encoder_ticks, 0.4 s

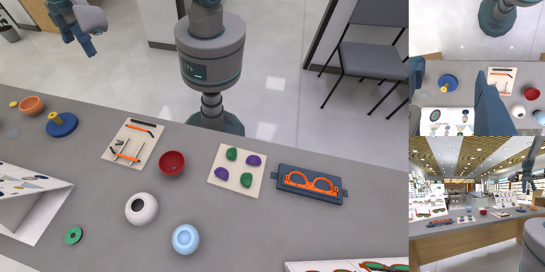R joints 17 18 105 0 56 -17, 511 -148 260, 0 1 -100, 0 100 1, 90. Torso joints 266. Base. Camera 803 511 644, -45 -33 -83, -54 84 -5
2237,2258,3243,2049,2691,1859,90,266,0,0,2048

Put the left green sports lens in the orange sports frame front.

2240,2258,3243,2049,2691,1856,90,266,27,91,2049
